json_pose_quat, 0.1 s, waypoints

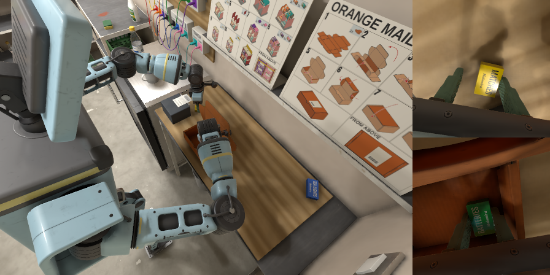R 474 -127 913, 5 -1 -100, -7 -100 1, 33. L 620 147 911, 5 -3 -100, -67 -74 -1, 60. Base. Camera 194 -477 1713, 34 45 -83, 79 -61 -1
{"right": {"position": [0.474, -0.127, 0.913], "rotation": [0.004, 0.999, -0.034, 0.027], "gripper": 0.033}, "left": {"position": [0.620, 0.147, 0.911], "rotation": [0.007, 0.933, -0.359, 0.028], "gripper": 0.060}, "base": [0.000, 0.000, 0.000]}

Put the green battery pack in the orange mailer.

{"right": {"gripper": 0.031}, "left": {"gripper": 0.043}, "base": [0.000, 0.000, 0.001]}
